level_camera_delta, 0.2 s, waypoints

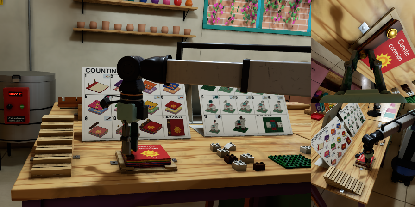R -60 279 829, 0 100 0, 44 0 90, 27. Camera 1202, 1 17 98, 100 -5 0

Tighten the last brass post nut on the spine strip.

R500500500500500500482
